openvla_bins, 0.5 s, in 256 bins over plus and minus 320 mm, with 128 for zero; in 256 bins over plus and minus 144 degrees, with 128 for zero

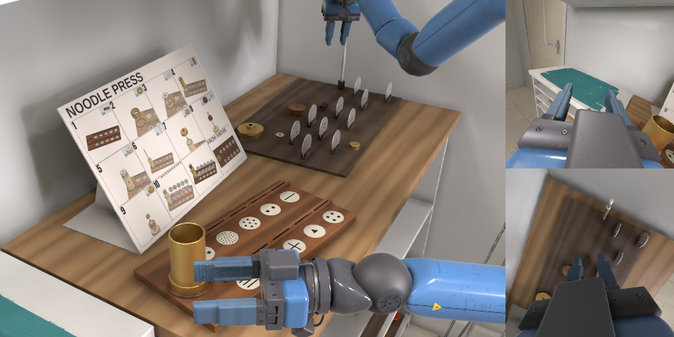R 228 -356 1559, -5 68 74, 99 -3 10, 30. L -61 150 694, -100 2 -8, -8 -50 86, 63. Base. Camera 670, 1 -86 -50

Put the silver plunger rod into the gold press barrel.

145 108 163 128 130 129 81 128 128 128 128 128 128 171 128 128 128
